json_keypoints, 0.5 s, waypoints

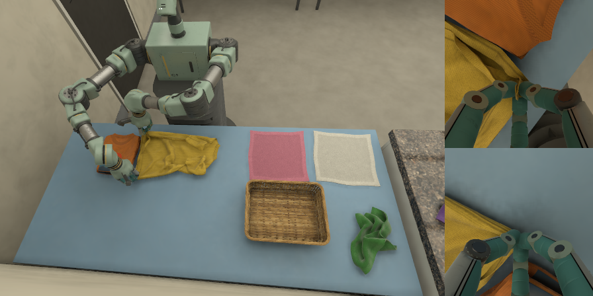R 584 -201 835, 0 9 -100, 18 -98 -9, 0, tips 0 -5 148, 2 4 145, -7 7 148. L 339 -198 869, 0 -21 -98, -45 -87 19, 1, tips 0 8 146, 6 -5 148, -9 -4 146. Base. Camera 968 315 1835, -49 -10 -87, -8 99 -7
{"right": {"points": [583.9, -211.4, 954.4, 582.4, -191.0, 835.8, 585.9, -210.6, 834.0], "thumb": [0.0, -5.2, 147.9], "index": [1.9, 3.9, 145.4], "middle": [-7.0, 6.9, 147.8]}, "left": {"points": [339.0, -173.3, 986.2, 334.0, -207.5, 870.8, 343.5, -189.3, 866.8], "thumb": [0.0, 7.9, 146.0], "index": [6.3, -4.8, 147.8], "middle": [-8.6, -3.8, 146.4]}, "base": [0.0, 0.0, 0.000]}

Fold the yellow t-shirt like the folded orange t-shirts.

{"right": {"points": [583.9, -211.5, 954.4, 577.9, -166.3, 837.9, 590.4, -235.5, 831.8], "thumb": [0.0, 29.1, 121.3], "index": [-30.1, -17.4, 109.5], "middle": [31.4, -17.7, 107.9]}, "left": {"points": [375.8, -170.6, 984.5, 350.8, -216.4, 871.7, 401.1, -176.3, 863.0], "thumb": [0.0, -22.6, 123.3], "index": [-31.0, 18.0, 107.9], "middle": [28.9, 16.1, 109.9]}, "base": [0.1, -0.1, 0.000]}
